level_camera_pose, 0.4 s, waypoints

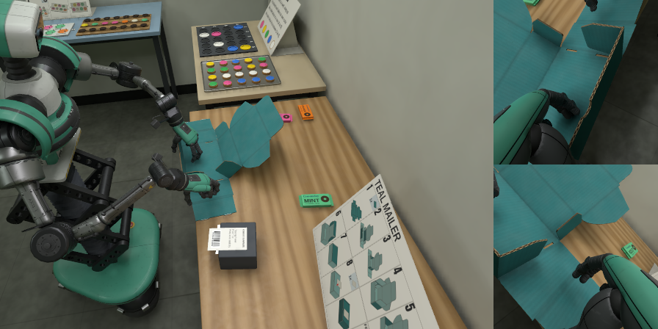R -178 856 718, 3 100 4, 85 -4 52, 76, tips 15 1 124, 23 92 125, 7 92 126, -10 40 66, -21 39 59. L -274 879 957, -25 97 0, -90 -24 36, 73, tips 15 -2 125, 24 -89 125, 7 -91 124, -10 -41 64, -21 -39 59. Base. Camera 1706, -2 70 71, 100 3 0
R455714429503600504585496552076t500500500i500500500m500500500r500500500l500500500 L431720489475597500410476536073t500500500i500500500m500500500r500500500l500500500 B500500500

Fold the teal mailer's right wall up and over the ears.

R472715432487599496594514530076t500501500 L431721490473596500410474535072t500499500m499500501
